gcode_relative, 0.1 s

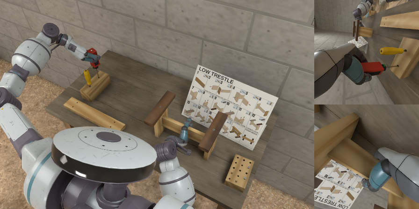R 676 20 99, 98 8 17, 17 2 -99, 24, tips 21 29 150, 29 81 151, 7 66 151. L 733 655 243, 69 -16 -71, 25 97 3, 35, tips 20 -29 153, 28 -84 154, 5 -85 154. Base. Camera -73 -300 1222, 53 36 -77, 51 -86 -4

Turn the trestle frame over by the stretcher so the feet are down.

T1 G91 G1 X0.0 Y0.0 Z0.0 A0.0 B0.0 C0.0 S9.5
T2 G91 G1 X0.0 Y0.0 Z-1.0 A0.0 B0.0 C0.0 S19.7
